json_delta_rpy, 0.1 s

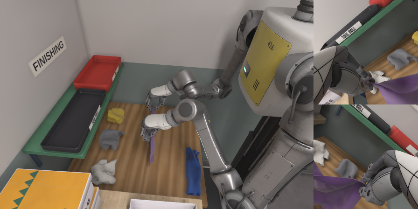R 482 -103 253, 17 0 -99, 98 5 17, 0, tips 18 45 132, 24 61 135, 7 61 134, -11 56 131. L 482 92 283, 17 -1 -99, -98 5 -17, 0, tips 18 -46 135, 27 -53 136, 6 -51 135, -11 -52 131. Base. Camera 437 574 885, 3 -75 -66, -100 -8 4

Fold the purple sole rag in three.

{}
